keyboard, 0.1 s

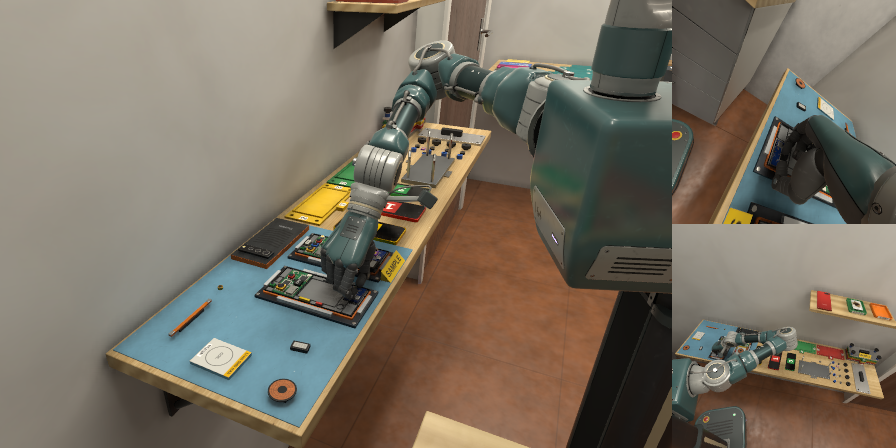R 31 511 687, -1 100 1, -51 0 -86, 4, tips 17 31 107, 19 57 108, 6 44 74, -10 40 66, -21 39 60. Base. Camera 1325, 0 48 88, 100 0 0

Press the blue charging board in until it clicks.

> x4 thumb 0 1 0 index 0 -2 0
